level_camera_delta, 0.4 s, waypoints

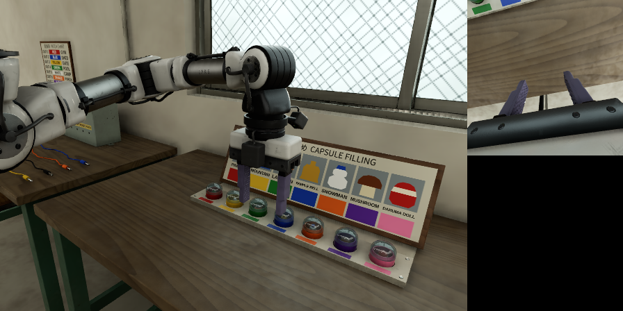R 55 248 476, 1 100 0, 80 -1 -59, 64. Base. Camera 416, 1 33 94, 100 -2 0

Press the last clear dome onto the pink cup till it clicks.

done
